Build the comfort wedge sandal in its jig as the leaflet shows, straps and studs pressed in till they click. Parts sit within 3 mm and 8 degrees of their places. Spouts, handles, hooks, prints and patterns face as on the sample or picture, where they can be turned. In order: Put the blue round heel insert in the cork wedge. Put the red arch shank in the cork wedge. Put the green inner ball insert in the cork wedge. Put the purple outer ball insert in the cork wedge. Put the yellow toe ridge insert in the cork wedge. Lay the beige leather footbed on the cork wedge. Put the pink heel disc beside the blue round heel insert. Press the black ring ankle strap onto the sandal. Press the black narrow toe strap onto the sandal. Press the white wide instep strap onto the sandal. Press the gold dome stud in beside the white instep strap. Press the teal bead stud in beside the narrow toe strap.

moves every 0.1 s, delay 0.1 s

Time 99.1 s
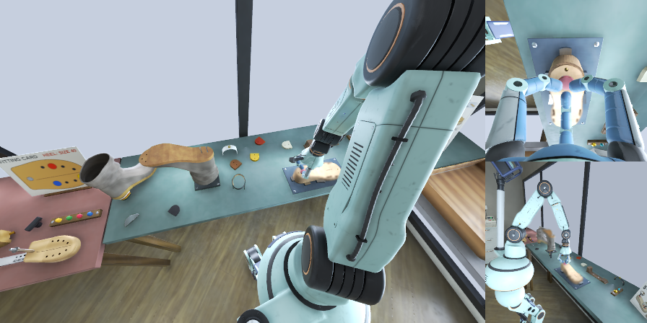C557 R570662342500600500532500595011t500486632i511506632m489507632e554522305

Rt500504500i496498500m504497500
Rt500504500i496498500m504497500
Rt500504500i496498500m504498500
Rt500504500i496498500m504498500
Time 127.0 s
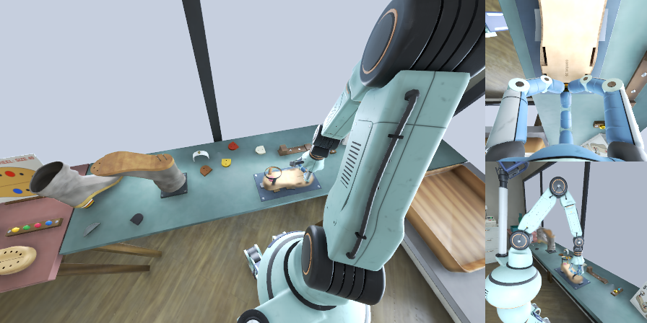C557 R573665341505600502531497595008t500488631i511506632m489505633e555524307

R500504500
R500503500
Rt500514489i481489483m520489482
Rt500513490i482490484m519490483
Rt500512491i484491486m517491485
Rt500508495i489494492m512494491
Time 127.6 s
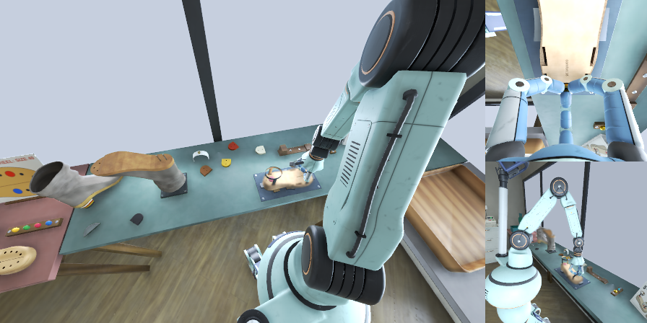C557 R573666342505600502531497595008t500488631i511506632m489506633e555524308

Rt500503498i496498497m504498497
Rt500499500i501500500m499500500
Rt500497500i503502500m497502500
Rt500495500i504502500m496502500
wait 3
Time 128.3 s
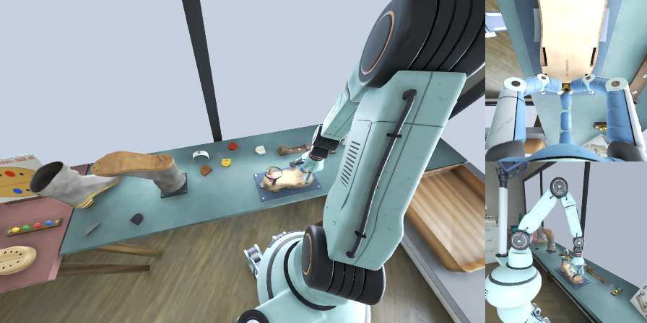C557 R573666342505600502531497595017t500484631i514508631m485508633e555524308

hold
Rt500501500
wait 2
R500499500
R500493500
R500487500t500499501i500500501m499501500
R500486500
R500488500m500501500
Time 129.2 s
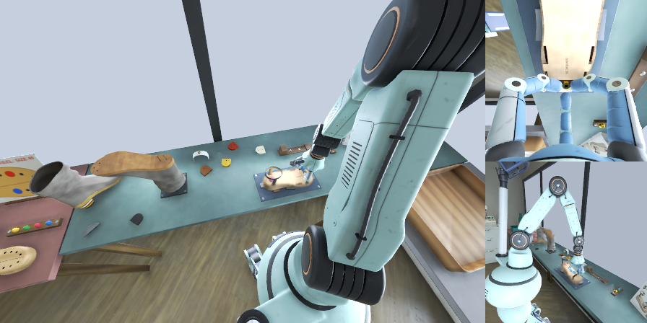C557 R573663341505600502531497595017t500484631i514508632m485508633e555522306

Ri500500501
R500498500
hold
hold
R499493501
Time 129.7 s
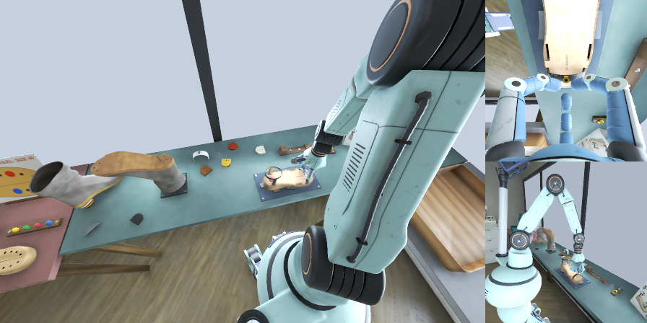C557 R573660341505600502531497595018t500483632i515508633m485509633e554521303

R495487504500498500500
R484487512500494500500
R472490521499489500500
R461495527499485500500
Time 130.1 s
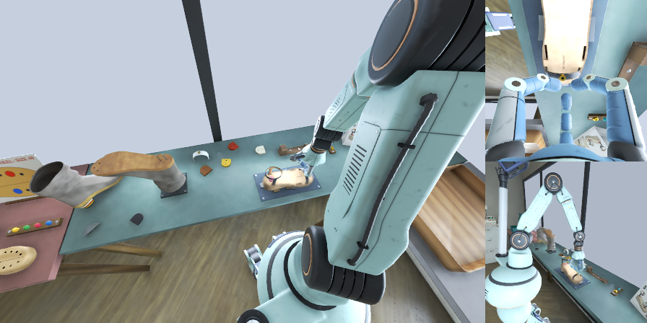C557 R569656344505600502527497596018t500483632i515508633m485509633e551519301

R452499529499482500500
R446501525499481500500
R443502520499481501500
R442502516499481501500
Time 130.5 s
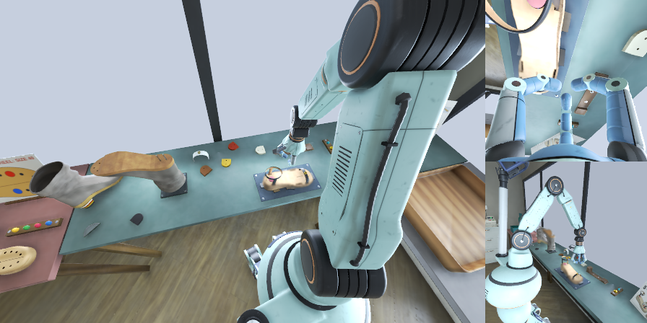C557 R546655357505600501498499600018t500483632i515508633m485509633e541522306

R441502514500481501500
R441502512500481502500
R441502511499481502500
R441502510499481501500
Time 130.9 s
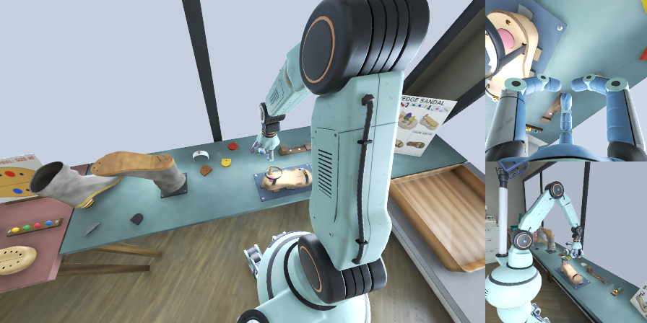C557 R524655362504600502473500596018t500483632i515508633m485509633e533525308

R441502510499481501500
R440502510499481501500
R441502510500481502500
R440502509500481502500
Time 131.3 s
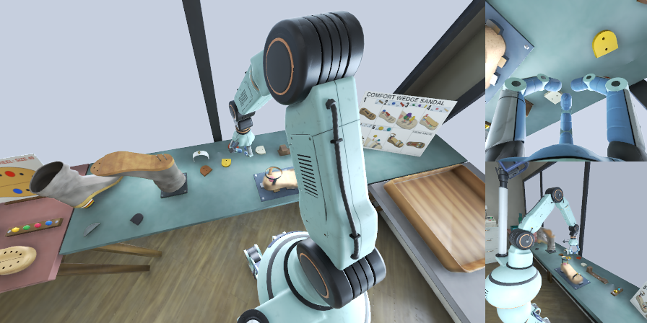C557 R498656366503600500447501585018t500483632i515508633m485509633e521531311

R441502509499481501500
R441503509499481501500
R441503509500482502500
R444503507500483502500
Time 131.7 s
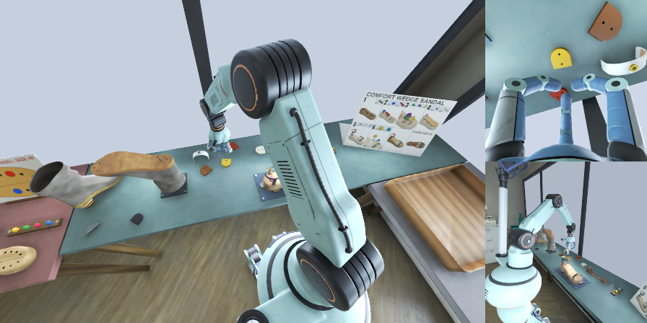C557 R472657370502600500425502566018t500483632i515508633m485509633e508540314

R450503505500485501500
R460504504500488501500
R469505503500491501500
R481506502500495501500
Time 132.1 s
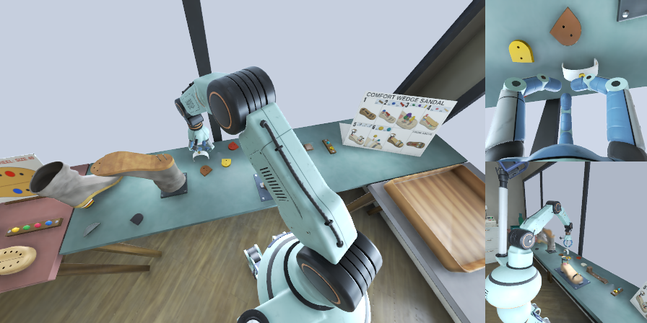C557 R450658373501600500412501547018t500483632i515508633m485509633e498551316

R489506501500497501500
hold
hold
hold
